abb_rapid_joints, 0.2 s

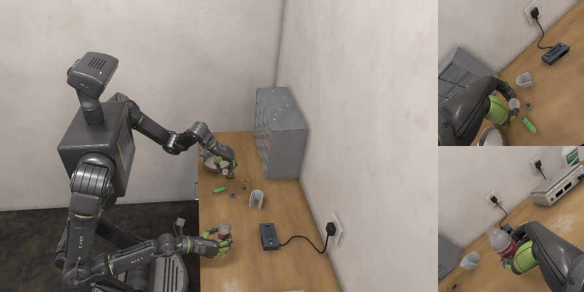R joints -20 23 -8 118 -3 -21 101, 444 -192 81, 63 70 -33, 74 -67 -2, 41, tips 17 19 124, 20 76 125, 4 75 125, -12 73 122, -28 72 109. L joints 37 11 -37 116 11 -107 38, 474 64 176, 1 1 -100, -100 7 -1, 22, tips 15 -27 124, 24 -64 125, 6 -64 126, -10 -42 56, -22 -42 51. Torso joints 461. Camera 390 -919 1074, 5 79 -61, 100 -7 -1
T_ROB_R: MoveAbsJ [-20.3,23.0,-7.6,117.9,-2.8,-20.6,100.9], vmax, fine, tool0;
T_ROB_R: g_MoveTo 41.2;
T_ROB_R: Set_thumb [16.6,19.4,124.2];
T_ROB_R: Set_index [20.3,75.8,125.3];
T_ROB_R: Set_middle [3.5,75.5,125.0];
T_ROB_R: Set_ring [-12.2,73.0,121.6];
T_ROB_R: Set_little [-27.9,72.2,109.2];
T_ROB_L: MoveAbsJ [37.1,11.0,-37.1,116.1,10.7,-107.5,37.6], vmax, fine, tool0;
T_ROB_L: g_MoveTo 21.8;
T_ROB_L: Set_thumb [15.2,-27.2,124.2];
T_ROB_L: Set_index [23.5,-63.7,124.9];
T_ROB_L: Set_middle [6.0,-64.2,125.5];
T_ROB_L: Set_ring [-10.1,-42.2,56.0];
T_ROB_L: Set_little [-22.0,-41.9,51.0];
Set_torso [460.7];

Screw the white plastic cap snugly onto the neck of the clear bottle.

T_ROB_R: MoveAbsJ [-19.3,24.9,-11.7,119.6,-4.2,-21.5,102.7], vmax, fine, tool0;
T_ROB_R: g_MoveTo 26.6;
T_ROB_R: Set_thumb [15.5,49.3,115.2];
T_ROB_R: Set_index [20.1,57.4,121.4];
T_ROB_R: Set_middle [4.0,65.5,122.3];
T_ROB_R: Set_ring [-12.0,68.4,120.7];
T_ROB_R: Set_little [-27.8,72.1,109.2];
T_ROB_L: MoveAbsJ [45.2,11.0,-46.8,115.2,12.8,-113.8,54.5], vmax, fine, tool0;
T_ROB_L: g_MoveTo 7.0;
T_ROB_L: Set_thumb [16.0,-38.8,121.3];
T_ROB_L: Set_index [22.8,-59.0,123.5];
T_ROB_L: Set_middle [5.9,-57.5,123.2];
T_ROB_L: Set_ring [-10.2,-42.4,55.9];
T_ROB_L: Set_little [-21.5,-41.5,51.2];
